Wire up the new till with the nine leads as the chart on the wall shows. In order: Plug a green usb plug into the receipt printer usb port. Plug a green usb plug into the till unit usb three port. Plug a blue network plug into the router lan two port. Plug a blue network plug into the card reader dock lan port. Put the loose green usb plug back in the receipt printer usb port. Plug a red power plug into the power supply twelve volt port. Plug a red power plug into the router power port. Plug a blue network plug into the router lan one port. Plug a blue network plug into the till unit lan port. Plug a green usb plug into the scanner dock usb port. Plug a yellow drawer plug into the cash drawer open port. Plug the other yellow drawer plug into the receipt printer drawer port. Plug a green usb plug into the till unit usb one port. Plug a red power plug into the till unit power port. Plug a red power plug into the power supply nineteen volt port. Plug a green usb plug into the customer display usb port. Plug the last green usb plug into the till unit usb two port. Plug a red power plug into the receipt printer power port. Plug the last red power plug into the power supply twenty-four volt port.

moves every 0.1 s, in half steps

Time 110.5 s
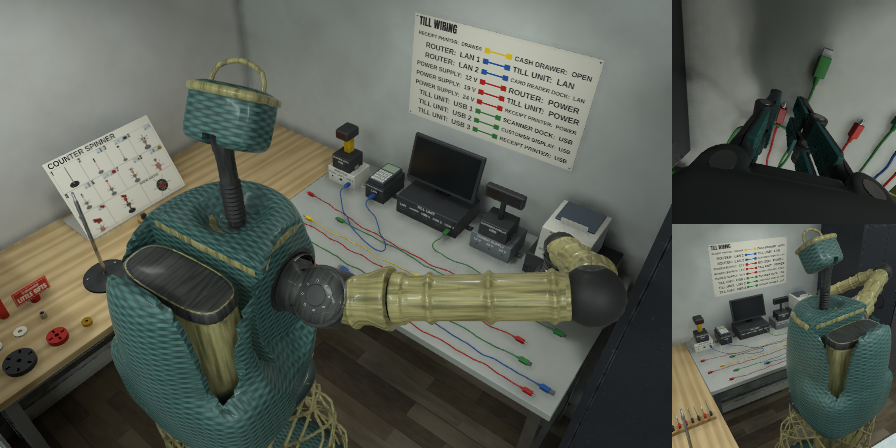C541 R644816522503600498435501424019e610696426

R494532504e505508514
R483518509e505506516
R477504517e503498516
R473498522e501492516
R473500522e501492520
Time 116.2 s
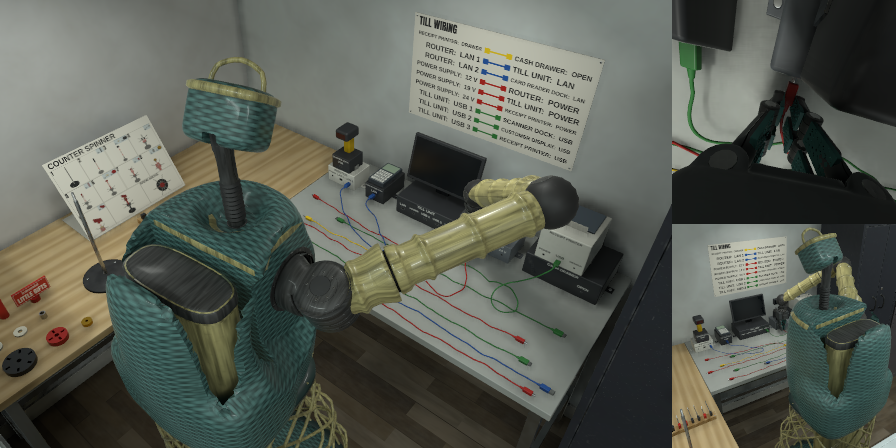C541 R600818588503600503577500436011e608691488

R515498521
R511500515
R502500504
hold
R500498502
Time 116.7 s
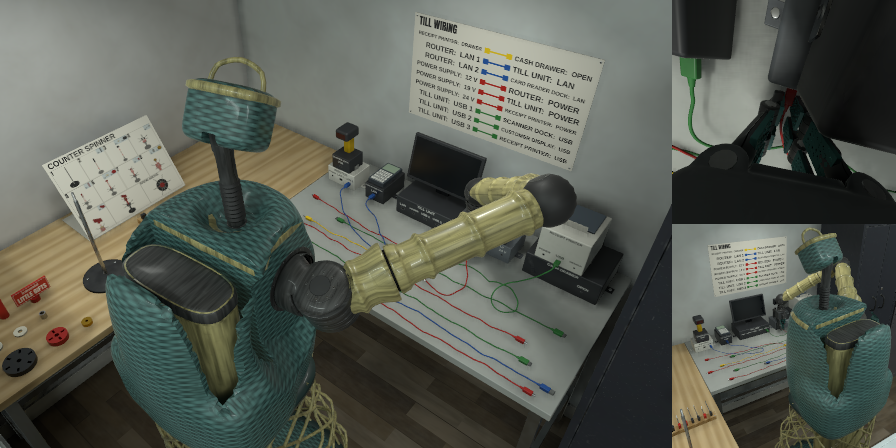C541 R601818589503600503576499435011e607691489

R500498502
hold
R500498502500500500516
hold
hold
R500500498
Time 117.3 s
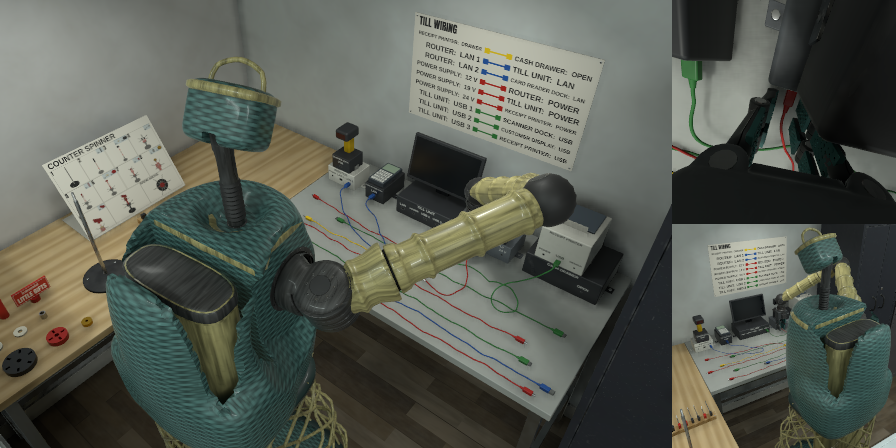C541 R602818590503600502576499436027e607691489

R500496498
R496480496
R490462493500496500500e501482480
R474442498502486500500e499476478
R451436509502476500500e493470490
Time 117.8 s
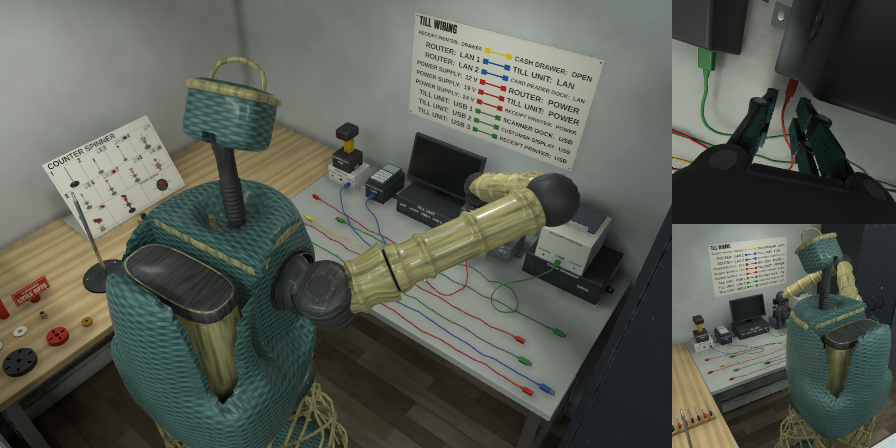C541 R599810589503600503579500439027e607687486

R430452528500470500500e485476521
R413478545498468500503e481488549
R409494555500470500500e476494565
R409502555502472500500e474498569
R407502554502472500500e472502570
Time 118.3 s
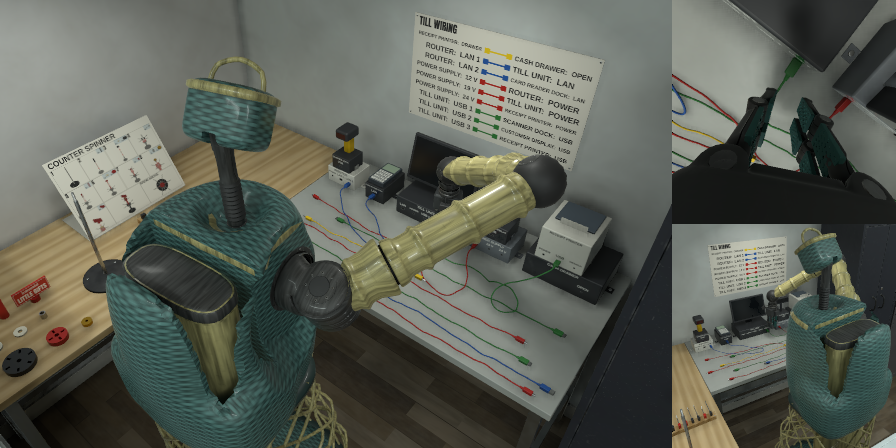C541 R577804601502600505593500464030e602683498

R406500556500472500500e470504570
R406502558500470500500e466506572
R406504556502470502500e464506570
R406502556502472502503e462508570
R406500556502472500500e460510570
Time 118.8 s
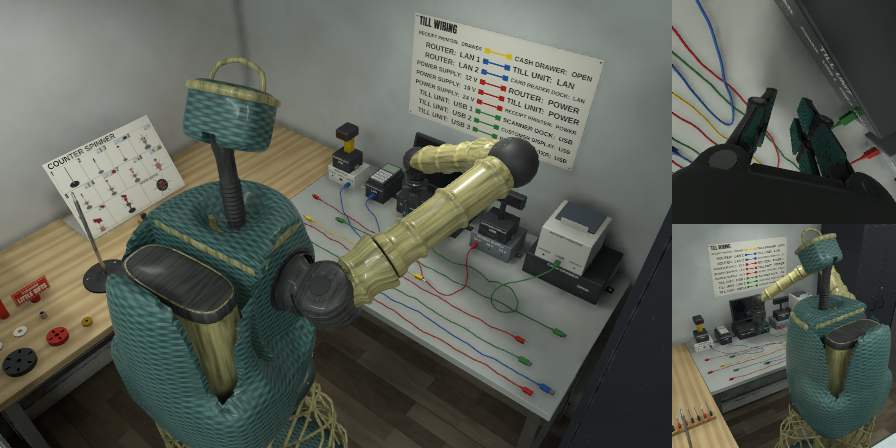C541 R552804617500600506600500490030e592685518

R406502556502472500500e458512568
R408502557502472500500e456512565
R409502555502472502500e454516565
R407502554502472502500e452518563
R406500556502472500500e448520563
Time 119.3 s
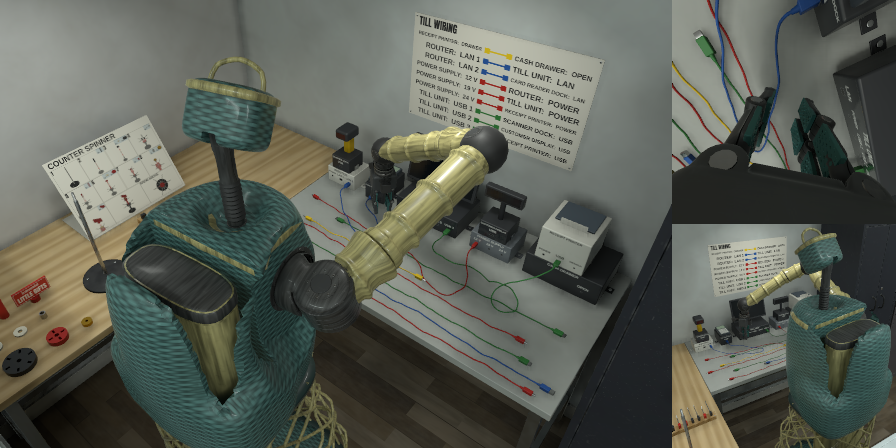C541 R527805633498600506599501517033e580689537

R406502556502472500503e446524563
R408502557502472500500e442520561
R408502557502472500500e440524559
R406502556502472500500e439526556
R406502556502472502500e437528554
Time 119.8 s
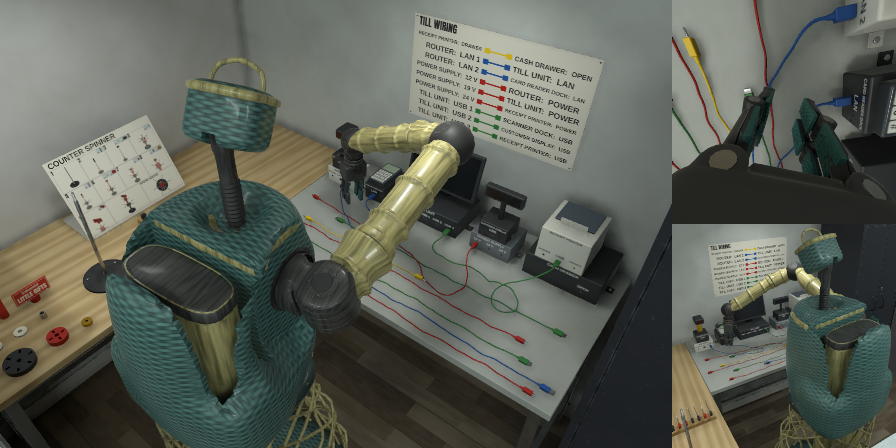C541 R501805649497600506590500543036e564695555

R408502557502472502500e435530552
R409504555504472500500e433532550
R417514549504472500503e435536546
R429524542502472500503e442540539
R454534527502476500503e460540528
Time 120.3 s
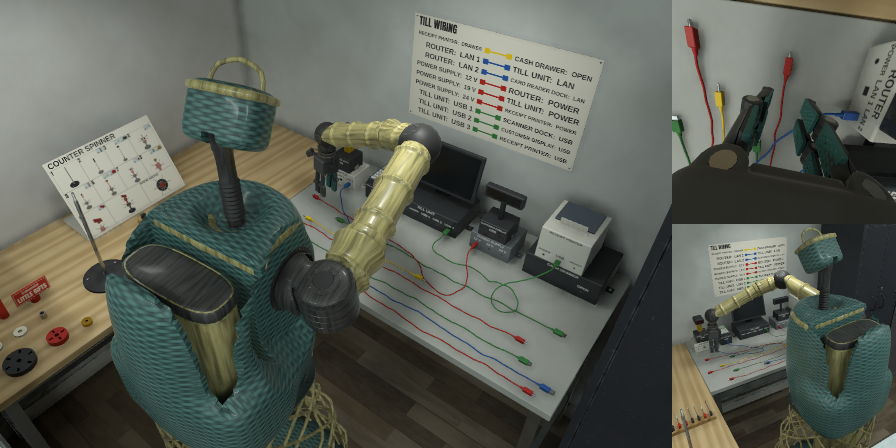C541 R478809663494600506576501565039e546705568

R477536515502484500500
R494522506
R498508500502498500500
R500500500
hold
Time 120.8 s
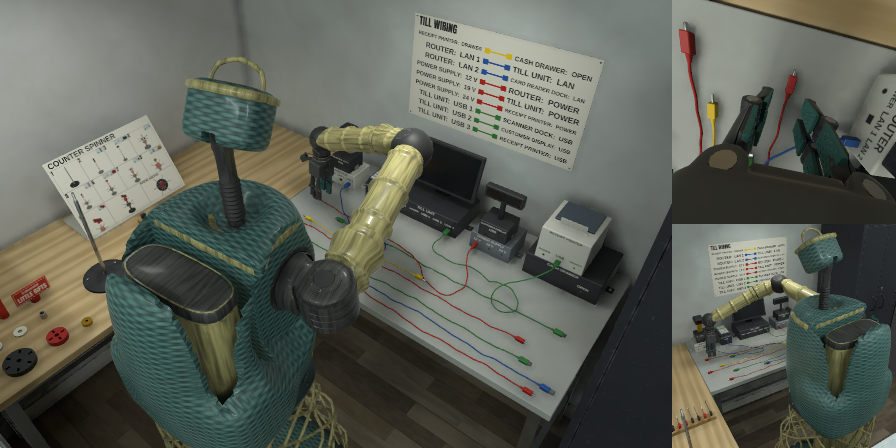C541 R475814665494600506571500571039e543709571

hold
hold
R502500498
R504500498
hold
hold
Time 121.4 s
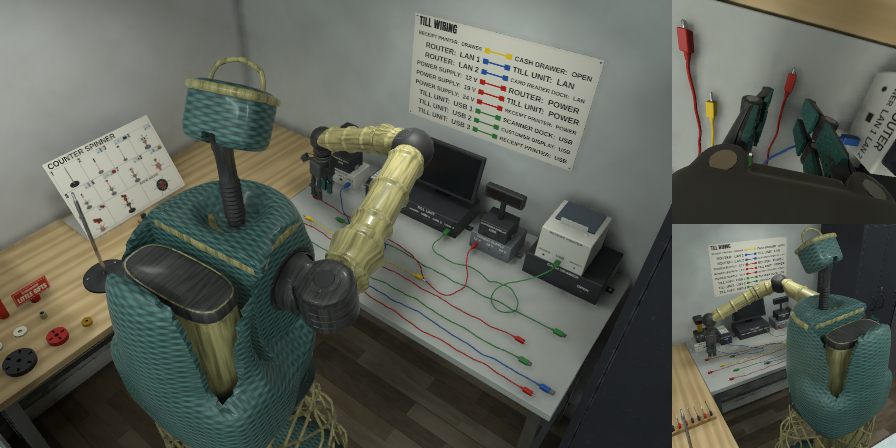C541 R476814665494600506571500571039e543709570

hold
R498512502500500500489
R494524506500498500483
R494530506
R496530506500498500500
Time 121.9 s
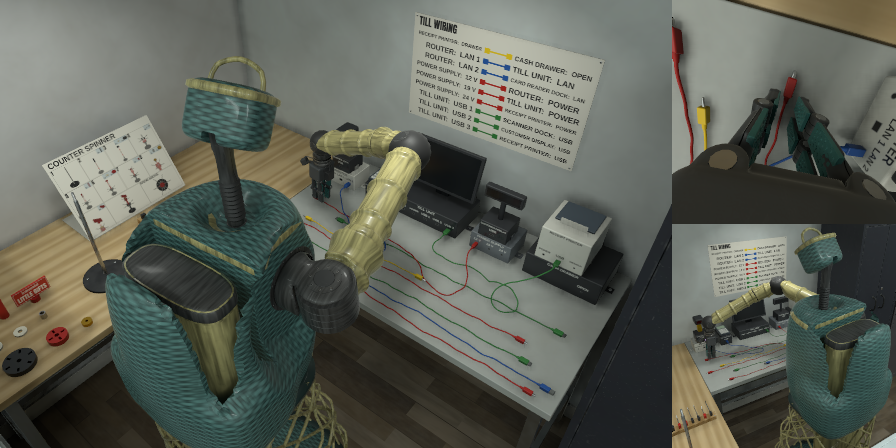C541 R475819666494600506570500571022e542712571

R496528502e498528504
R498524502e500524502
R500514502e500510500
hold
hold
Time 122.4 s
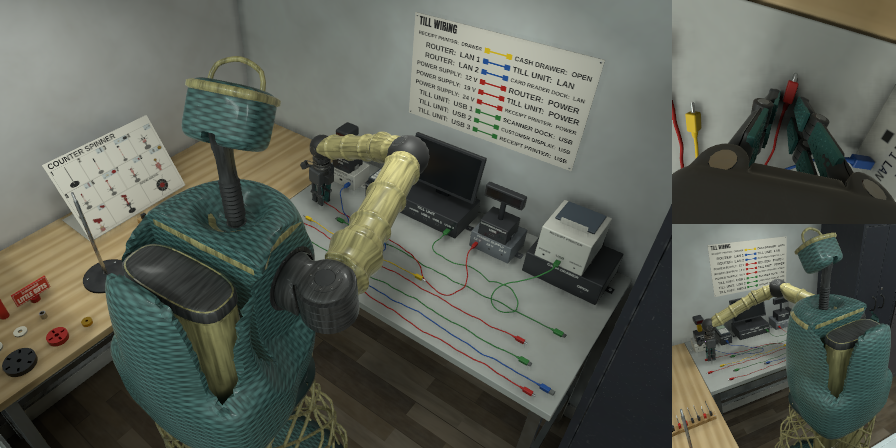C541 R475823667494600506570500572022e541716572

R498502500500500500490
R498502500500500502478
hold
hold
hold
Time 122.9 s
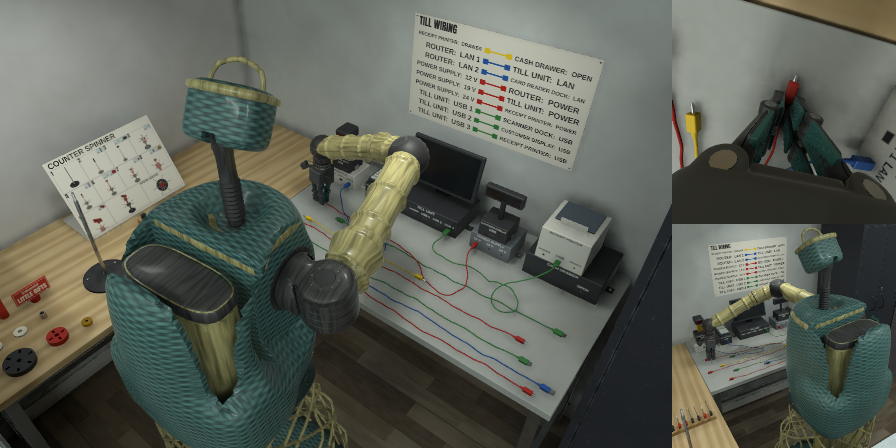C541 R475823667493600506570500572011e541716572

hold
hold
R500502500500500500500
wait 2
R500484500500502500500
R500468500500504500500
R500464500500516500500
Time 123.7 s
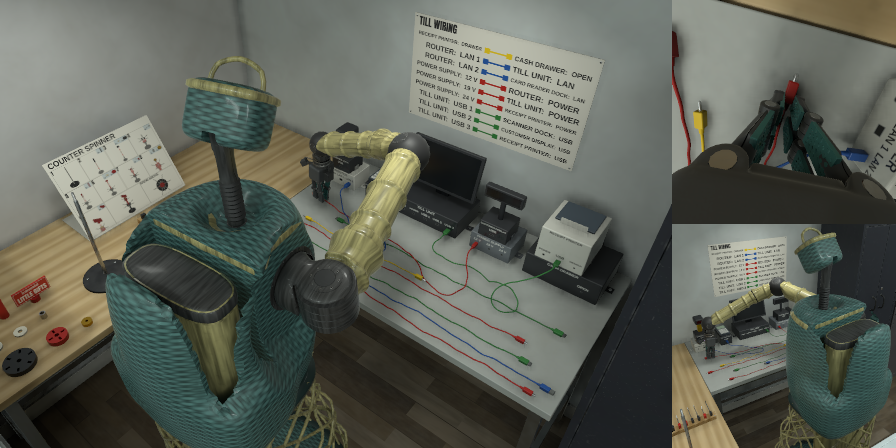C541 R475820667494600506571500571011e541714572

R500470500500528500500
R500474502500534500500e498478498
R498474502500536500500
R498478502500536500500
R498476506500536500500
